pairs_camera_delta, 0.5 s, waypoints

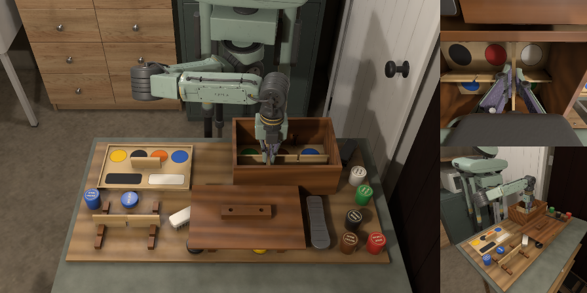R 138 29 1350, 1 69 73, -100 0 1, 5. Base. Camera 1097, -1 -69 -72

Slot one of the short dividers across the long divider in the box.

position x=+0 y=+5 z=+5 rotation rx=-0.1 ry=-0.2 rz=+0.1 grip=-5 | base forward=+0 left=+0 turn_left=+0.0
